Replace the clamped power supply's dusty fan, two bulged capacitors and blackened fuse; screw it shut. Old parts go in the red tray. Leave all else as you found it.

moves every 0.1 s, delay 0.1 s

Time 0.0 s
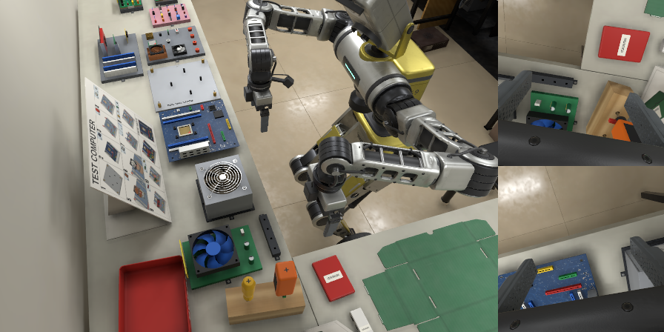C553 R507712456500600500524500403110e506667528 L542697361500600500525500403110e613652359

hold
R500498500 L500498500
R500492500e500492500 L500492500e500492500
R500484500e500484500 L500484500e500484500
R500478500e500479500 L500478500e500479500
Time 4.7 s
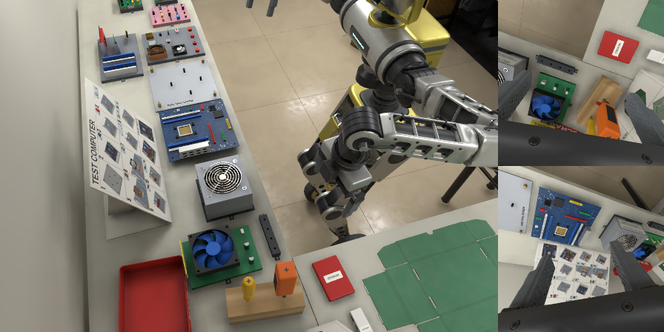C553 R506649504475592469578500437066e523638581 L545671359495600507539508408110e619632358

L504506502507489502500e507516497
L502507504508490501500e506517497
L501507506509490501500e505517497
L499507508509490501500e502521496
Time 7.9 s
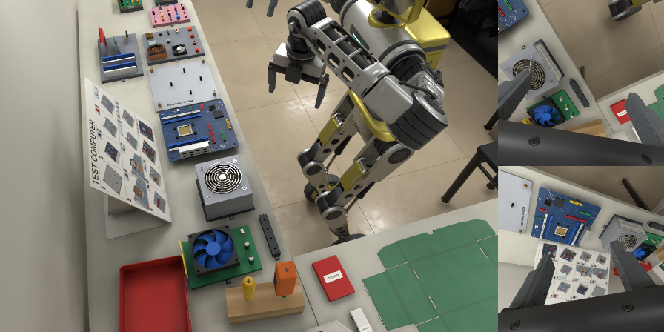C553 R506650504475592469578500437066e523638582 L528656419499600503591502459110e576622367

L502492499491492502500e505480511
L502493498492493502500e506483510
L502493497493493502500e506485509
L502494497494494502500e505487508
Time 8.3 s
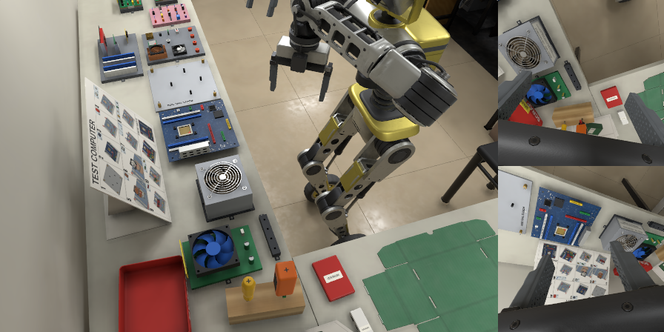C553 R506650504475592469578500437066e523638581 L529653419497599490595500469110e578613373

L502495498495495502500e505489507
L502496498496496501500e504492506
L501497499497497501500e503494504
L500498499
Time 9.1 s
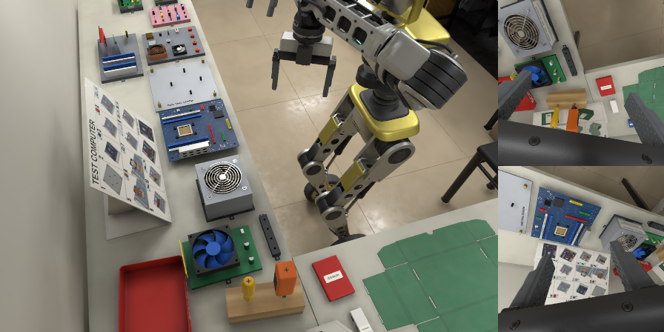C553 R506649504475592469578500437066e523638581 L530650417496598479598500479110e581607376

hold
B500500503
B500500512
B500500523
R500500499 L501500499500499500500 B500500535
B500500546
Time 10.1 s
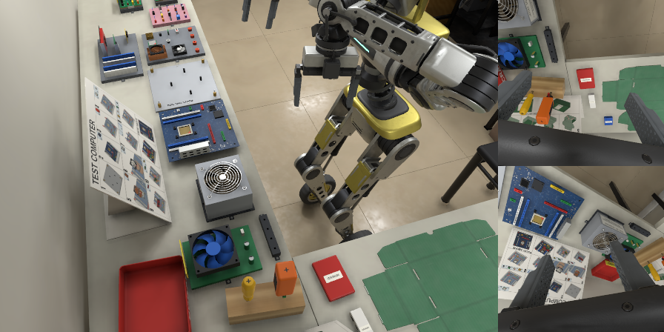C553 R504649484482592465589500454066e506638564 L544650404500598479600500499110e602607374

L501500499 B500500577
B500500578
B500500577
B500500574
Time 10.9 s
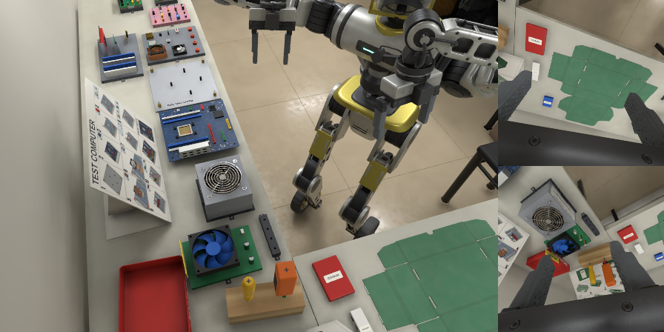C553 R513649443498592461600500494066e481638514 L583650386508598481592500540110e650607383

B500500537
R500500501 L499500501 B500500526
B500500515
R499500501 L499500500 B502500505
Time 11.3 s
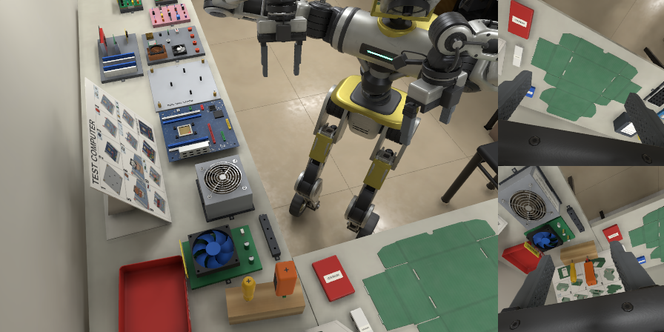C553 R520650431503592461600500508066e478638499 L596650384511598482585500553110e661607390

L499500500 B511500500
R499500500 B523500499
B536500499
B547500499
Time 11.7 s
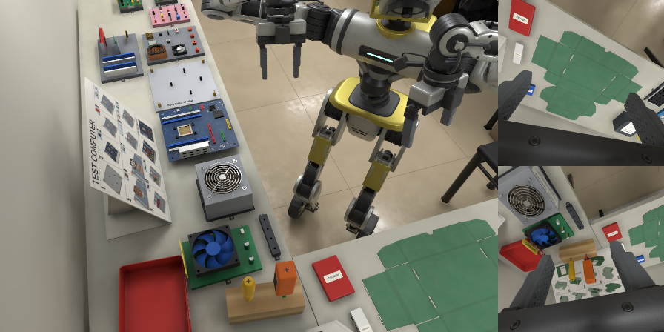C553 R518649427503592460600500509066e476638494 L595650381511598482585500553110e659607386

B556500500
B561500500
B563500500
B563500500
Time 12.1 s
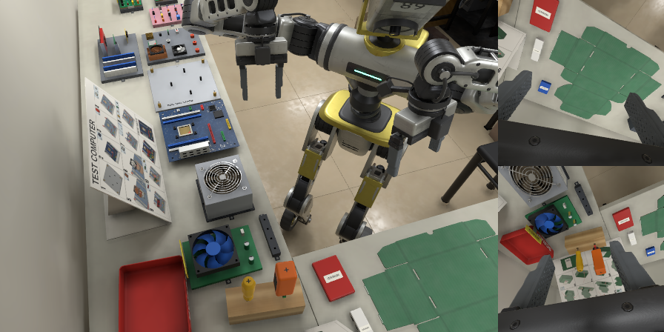C553 R505649407503592461600500509066e463638475 L582650361511598482585500553110e647607367

B560500500
B554500499
B546500499
B535500500
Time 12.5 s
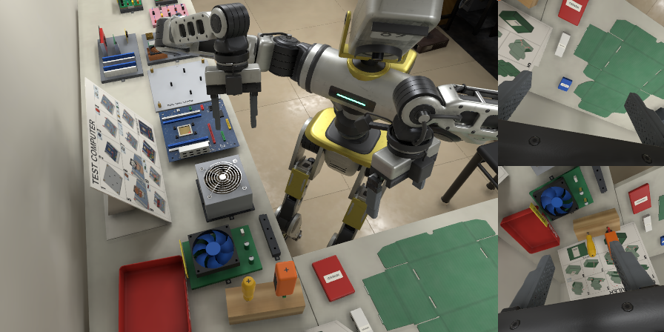C553 R491650385503592461600500509066e450638453 L568650339511598482585500553110e633607344

B523500500
B511500499
B502500493
B499500480
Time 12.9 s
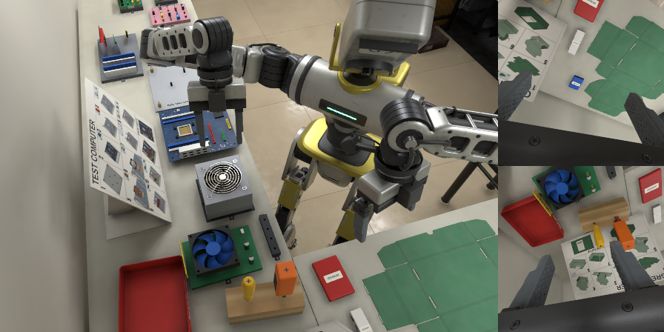C553 R485650375503592461600500508066e444638444 L562650329511598482585500553110e627607335

B499500463
L498500500 B500500448
R499500501 L498500500500501500500 B500500438
B501500433
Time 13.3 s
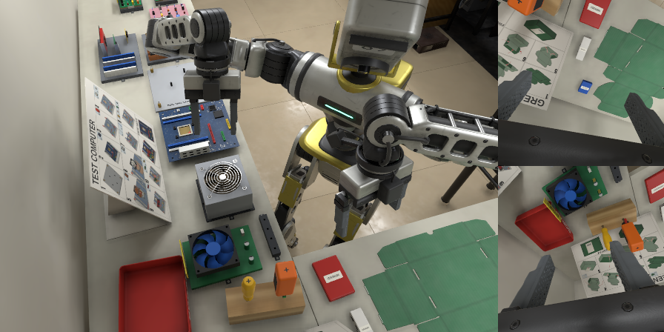C553 R480649385499592461600500498066e446638456 L552650331509598481590500544110e617607330

R500500501 B501500433
B500500438
B500500447
B500500460
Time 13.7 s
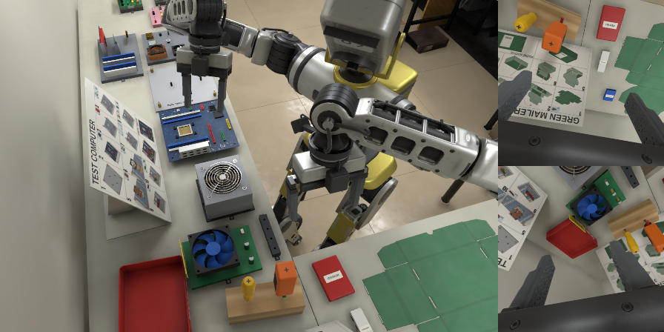C553 R474649401492592461598500481066e454638481 L535650336506598480596500527110e597607322

R500500499 B500500477
R500500498
L501500499
hold
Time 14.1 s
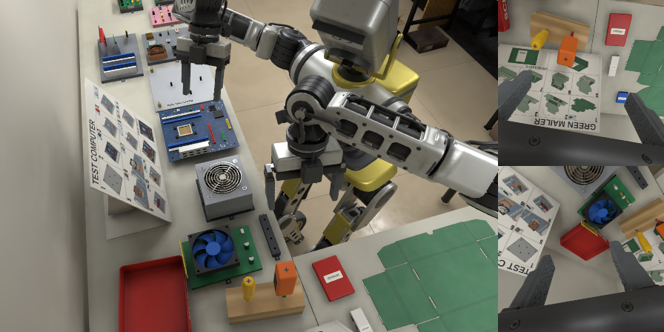C553 R471649411488592462596500471066e458638490 L525650340504598479599500517110e588607320

hold
hold
B500500503
B500500515
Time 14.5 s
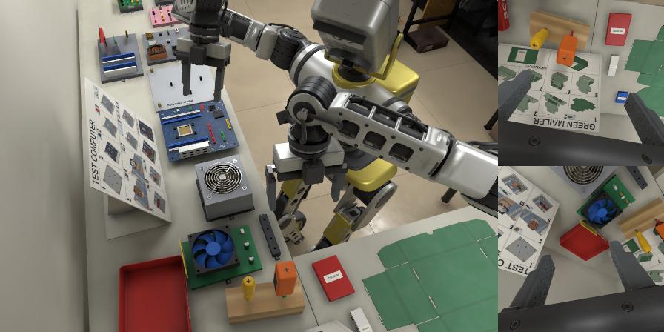C553 R472649411489592462596500471066e458638489 L526650339504598479599500517110e588607320

B500500533
L501500499 B500500549
R501500498 B500500556
B500500553
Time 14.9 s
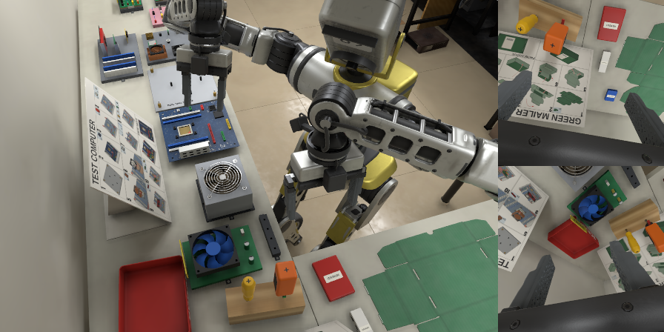C553 R474649400493592461598500482066e453638479 L536650335506598480596500528110e598607322

B500500543
R499500501 B500500526
hold
R499500502 L499500501
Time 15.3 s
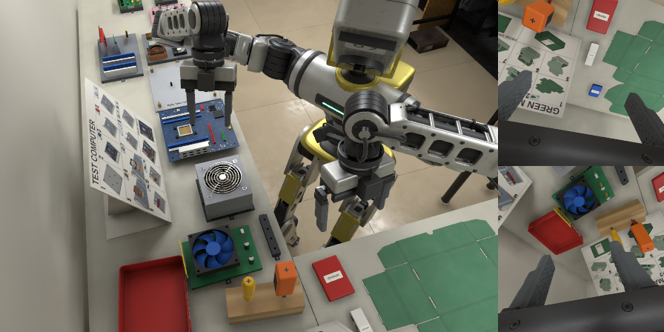C553 R478649390497592461600500493066e448638463 L547650332508598481592500538110e612607327

hold
R500500500
hold
hold
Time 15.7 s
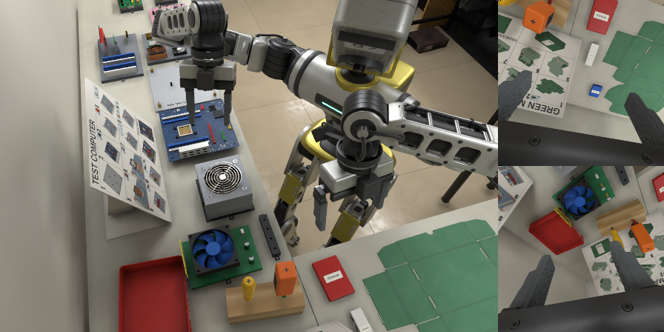C553 R478649390497592461600500492066e448638464 L546650332508598481593500538110e611607327

hold
R505505490502506499500 L505503496500507500478
R511511480503512499500 L510507491500514500500
R516515473504515499500 L513509487501517500500
R517516472505516499500 L513509487501518500500
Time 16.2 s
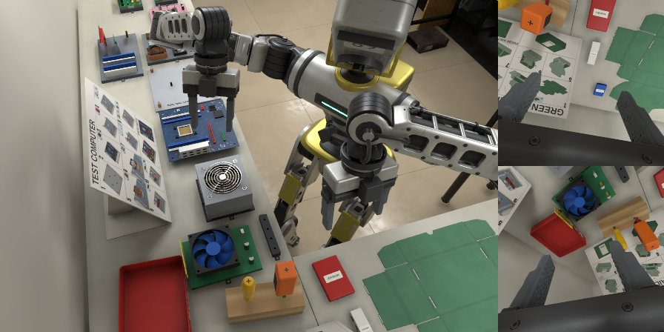C553 R480652386494593463599499484066e448636458 L548651331506598480596500528088e614610325

R516516472505517498500 L512509488500519500500
R516516471504517498500 L513509489500519499500
R517516471504517498500 L513508489501519499500
R518516472504517498500 L513508488501519500500
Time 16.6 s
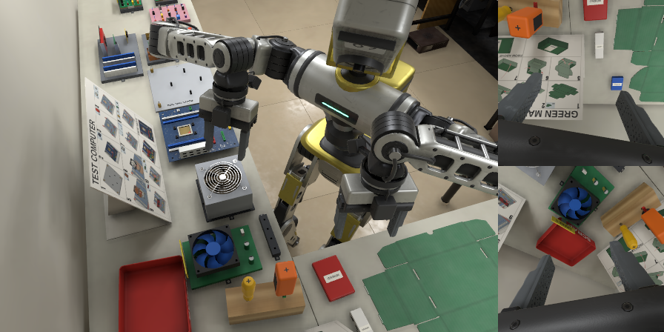C553 R487659374489595473592499460066e451632441 L554655325501598480600500501088e623617322

R518516472504517497500e515493465 L513509488500519500500
R517516471504517497500 L513509488500518500500
R517516471503516497500 L513509489500518499500
R518517471503516496500 L513509489501519499500e518514502
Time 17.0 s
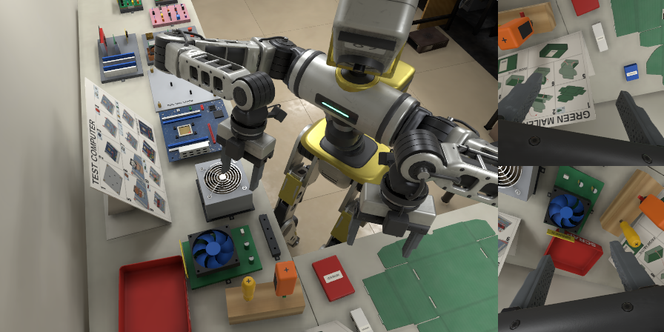C553 R495666362486597482578500438066e458630425 L560659320495598481596500473088e631626321

R518516471503517496500 L513509489501519500500
R518516471503517496500 L513508489500519500500
R519516471503517496500 L513509489500519500500
R519516471502517496500 L513509488500518500500
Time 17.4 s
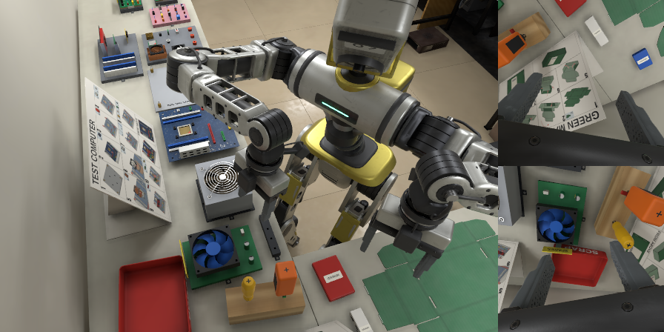C553 R503673349488599491560500420066e466631410 L565663316491598484585499447088e639633322

R519516471501516496500 L513509489501518499500
R518516471501516495500 L513508489501519499500
R518516471501517495500 L512508490500518500500
R519516471501517495500 L511507491500515500500
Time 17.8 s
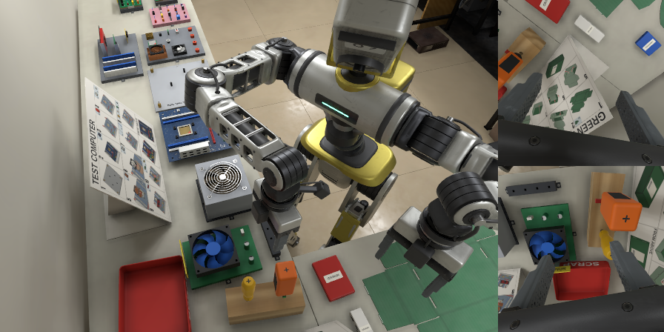C553 R512680336493600497538500407066e477635399 L571667311487598488567500425088e645640323

R517514474501515496500 L507504495500509500500
R513511479501512497500
R507506487500506498500
hold
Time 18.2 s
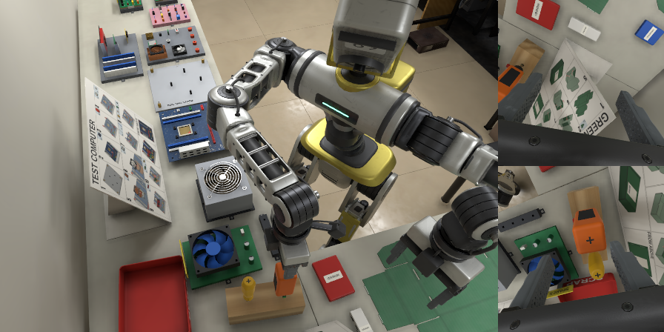C553 R519686325499600500516501401066e489639390 L574669308485598490555500416088e648643325

R500500500
hold
R500502500500501500500
R500511498
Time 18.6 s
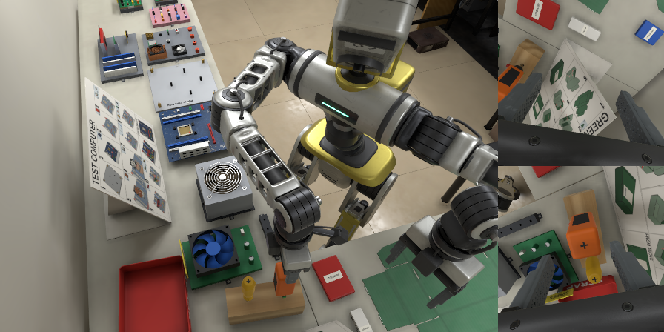C553 R520687324500600500515500401066e490640390 L574669308485598490555500417088e648643324

R500522497500501500500
R500533497500501500500
R501540498
R501539500
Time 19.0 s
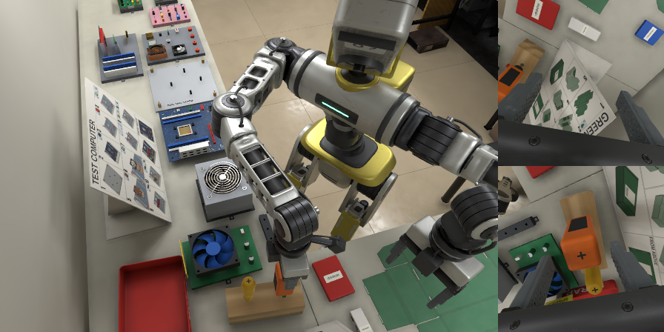C553 R520695323500600500513500401066e490644389 L574669308485598490555500417088e648643324

R500533500
R499525500
R500517500
R500509500
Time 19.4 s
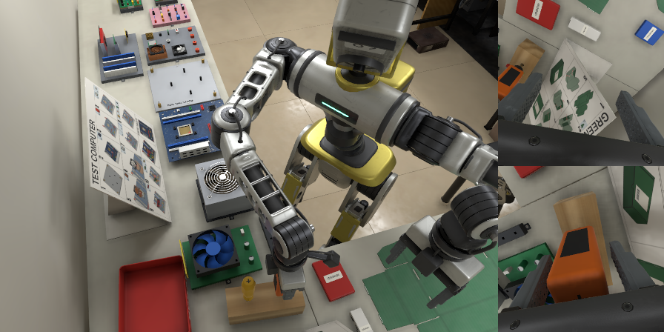C553 R520710323500600500513500401066e489652388 L574669308485598490555500417088e648643324

hold
hold
R500500500500500500460
R500500500500500500460
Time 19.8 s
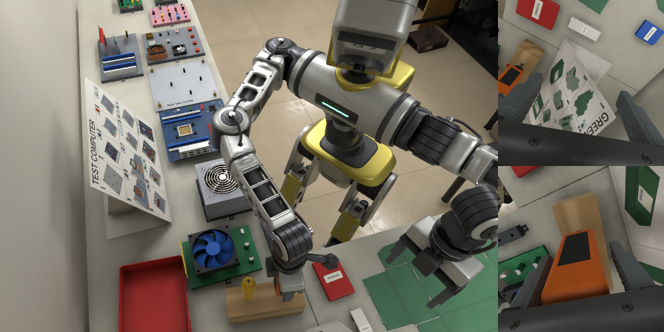C553 R520712323500600500513500401066e489653388 L574669308485598490555500417088e648643324

R500500500500500500460
R500499500500500500490
R500499500500500500490
R500499500500500500490
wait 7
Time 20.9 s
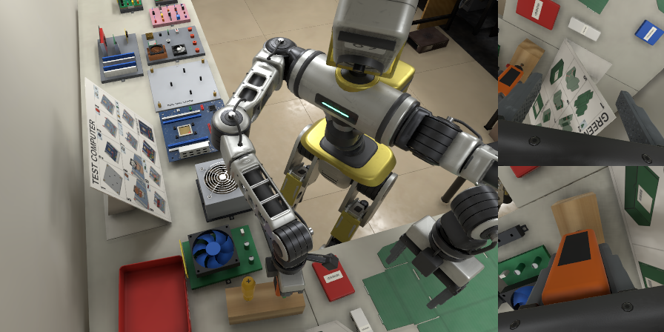C553 R520712323500600500513500401042e489653388 L574669308485598490555500417088e648643324

hold
R500486501
R500471501
R500456500 L500500500
R500447500
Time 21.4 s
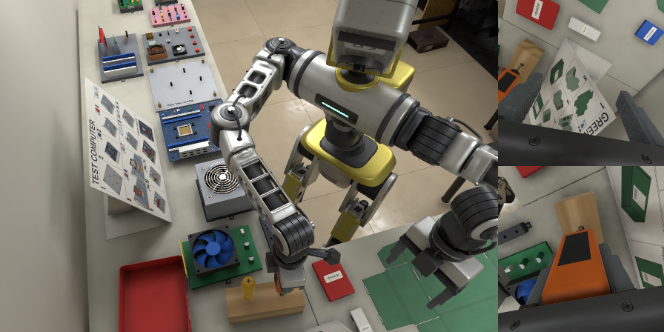C553 R520704323500600500513500401042e489650389 L574669308485598490555500417088e648643324

R501450500
R500459500
R500470500
R500479500
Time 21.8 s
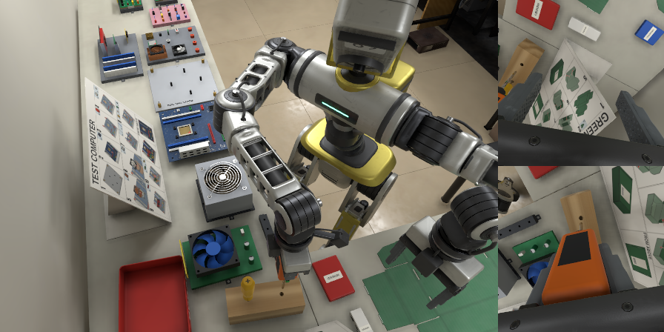C553 R520685323500600500513500401042e492640389 L574669308485598490555500417088e648643324

R501489500
R500496500
hold
hold
hold
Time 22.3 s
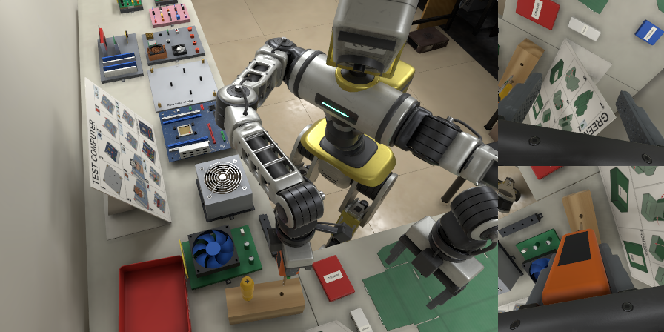C553 R520681323500600500513500401042e493637389 L574669308485598490555500417088e648643324

hold
R500500500
hold
R500500500
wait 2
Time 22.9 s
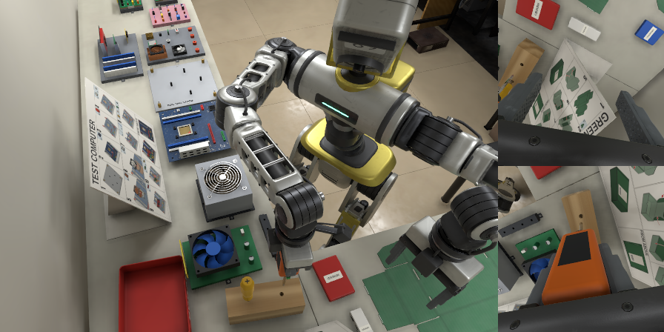C553 R520681323500600500513500401042e493637389 L574669308485598490555500417088e648643324

B500500499
B500500490
B500500475
R498499501 B500500458
L498500501 B500500444
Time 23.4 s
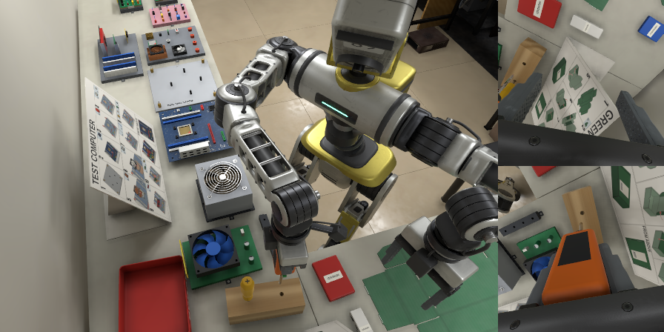C553 R517681325500600500510500400042e492637392 L570669308485598491552500415088e644643322

B500500437
B500500436
R500499500500501500500 B500500441
B500500451
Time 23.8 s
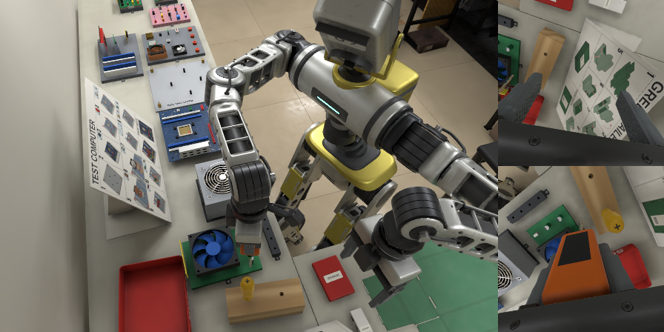C553 R498681336500600500492500400042e486637407 L548669310484598494536500407088e623643310

R501499500500500500500 B500500467
B500500484
R502499499 L502500499
hold
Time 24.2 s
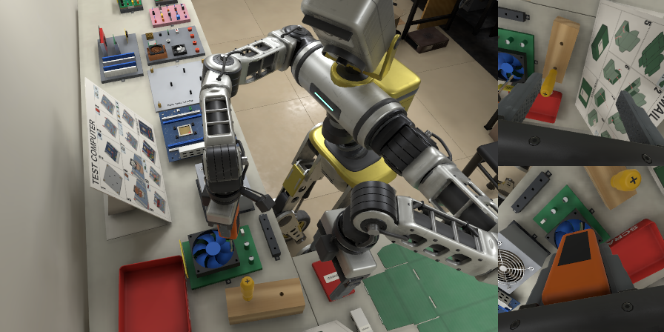C553 R488681345500600500480500402042e484638416 L535669313483598495526500403088e610643305

hold
hold
R494497513 L491501513500501503500
R487495526 L481502527500503507500
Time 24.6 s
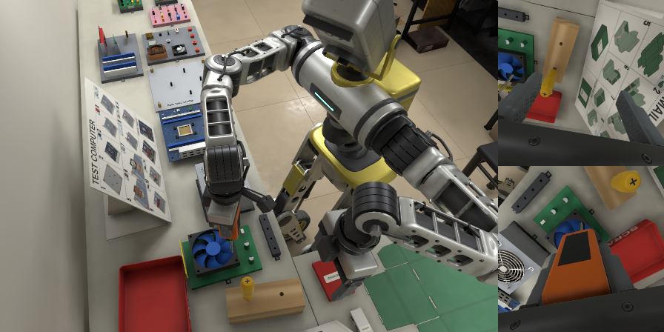C553 R489681344500600500481500402042e484638416 L536669313483598495526500403088e611643305

R480494538 L472502540500505510500
R478493544 L468502545500505511500
R478493546 L468503547500505512500
R477492546 L467503548500505513500e476482500
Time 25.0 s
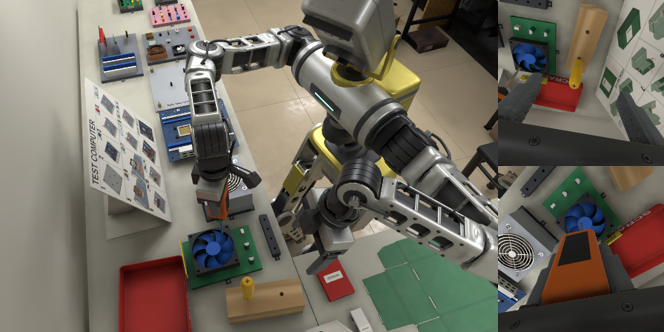C553 R481680359500600499481499402042e472636430 L525670328470595496520502402088e605640304

R477492546 L467503548500505513500e471479502
R477492546 L467502547500505512500e466479503
R477493546 L467502547500506512500e461480506
R477493546 L466502548500506513500e458480509
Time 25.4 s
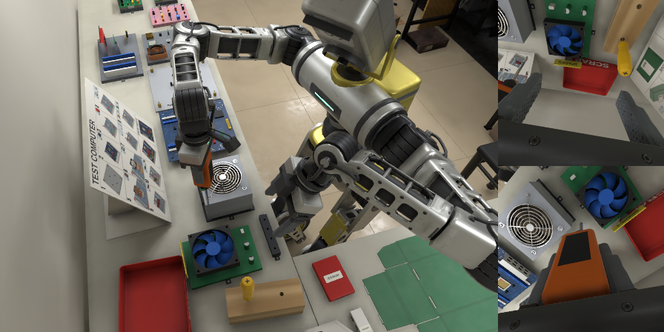C553 R471677379500600499481499402042e462636449 L510671348454589498513504401088e592631305

R477492546 L466502548500505513500
R477492545501499500500e498496544 L467502548500505513500
R477493545e502492544 L467501548500505513500
R477493545e503497542 L467501548500506513500
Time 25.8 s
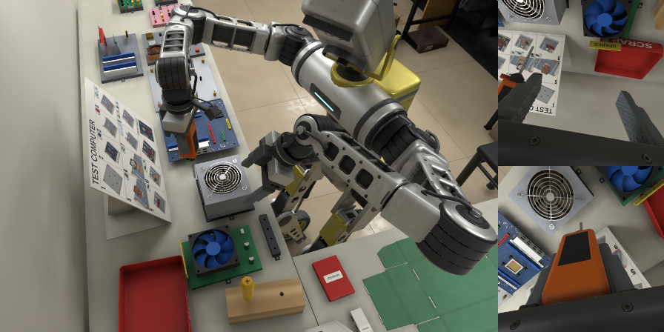C553 R460674398500600500481500402042e459636468 L496672368438579502504505400088e572623310

R477493546e504503541 L467501548500506512500
R478493544500500500500e506504538 L467501548500505512500
R481494537e506503529 L467501548500505513500
R486495528e506500522 L467501547500505513500
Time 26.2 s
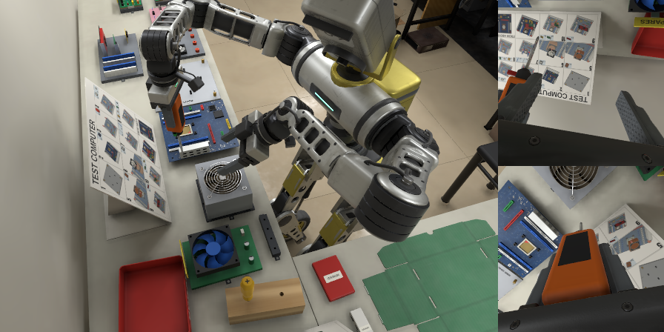C553 R450671418500600500481500402042e461636486 L482673389426567507495504400088e550619321

R492497515e504497511 L467500547500505513500
R498498505 L467500547500505513500
L466502545500505513500
L465504541500504511500e471517536
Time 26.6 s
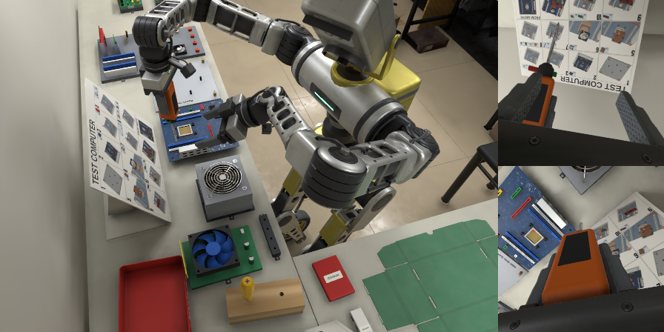C553 R446670426500600500482500402042e462636493 L467674410416552513486502401088e532623336

L462509530500503508500e478516530
L460513518
L463515509
L470513505499500501500
